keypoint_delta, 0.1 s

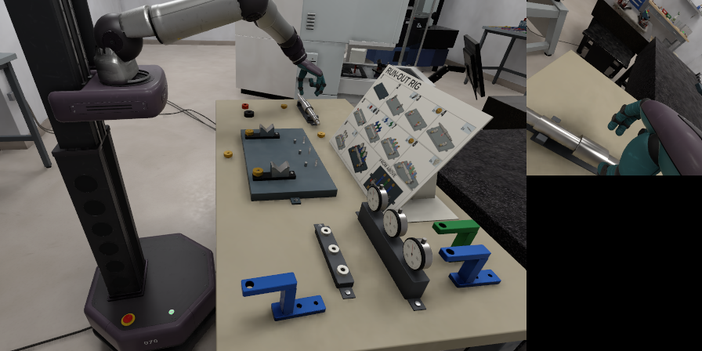R 201 376 1203, 0 100 -1, 100 0 10, 46, tips 14 16 124, 24 77 125, 6 77 126, -10 40 66, -21 39 60. Base. Camera 1331, 2 55 84, 100 -4 0

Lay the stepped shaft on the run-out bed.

R503517502499500500499500505t500500500i500500500m500500500r500500500l500500500 B500500500
